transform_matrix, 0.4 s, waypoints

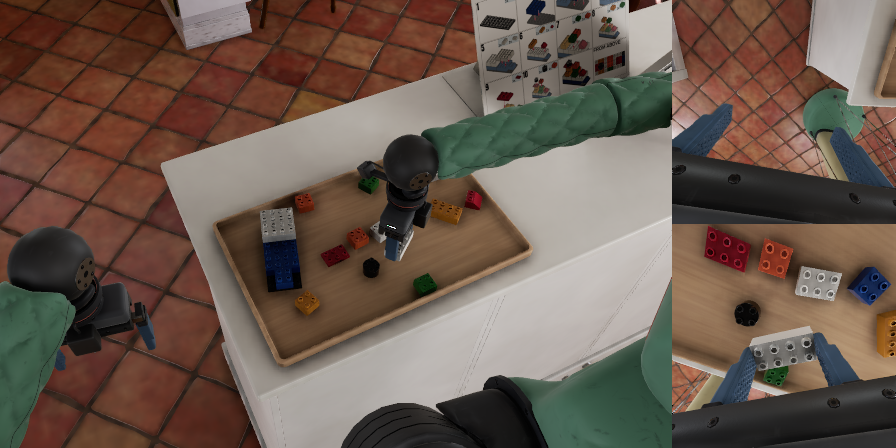R 580 64 80, 0 0 -100, 75 -66 0, 62. L 405 559 231, 0 0 -100, 0 -100 0, 110. Base. Camera -48 359 1033, 58 -16 -80, -26 -97 1
right matrix: 0.661 0.751 -0.002 0.580 0.751 -0.661 -0.001 0.064 -0.002 -0.001 -1.000 0.080; gripper: 0.062
left matrix: 1.000 0.001 -0.002 0.405 0.001 -1.000 0.000 0.559 -0.002 0.000 -1.000 0.231; gripper: 0.110
base: 0.000 0.000 0.000

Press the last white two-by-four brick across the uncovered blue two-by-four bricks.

right matrix: 0.934 0.358 -0.006 0.623 0.358 -0.934 0.004 0.196 -0.004 -0.006 -1.000 0.090; gripper: 0.053
left matrix: 1.000 0.001 -0.003 0.406 0.000 -1.000 -0.002 0.559 -0.003 0.002 -1.000 0.230
